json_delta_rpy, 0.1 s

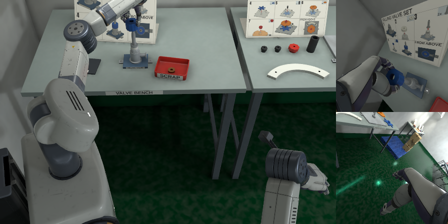R 608 -213 236, 0 0 -100, 100 0 0, 96, tips 15 -12 123, 21 106 124, 4 106 125, -13 107 122, -28 104 102. L 437 739 232, 0 -1 -100, 54 -84 1, 47, tips 15 -17 124, 24 -79 125, 6 -80 125, -10 -43 56, -22 -42 51. Base. Camera 117 -511 1046, 25 63 -74, 93 -36 0

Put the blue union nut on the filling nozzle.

{"left": {"position": {"x": 0.4, "y": 0.7, "z": -2.7}, "grip": 0.34}}
